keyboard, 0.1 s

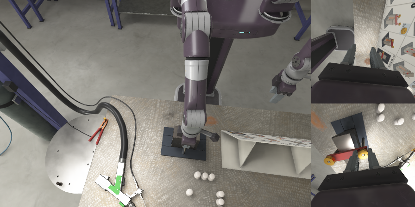R 104 778 283, -1 100 1, -20 1 -98, 29. L 503 739 478, 0 100 1, -28 1 -96, 43. Base. Camera 953, -3 85 52, 100 3 0

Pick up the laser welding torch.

R> x29
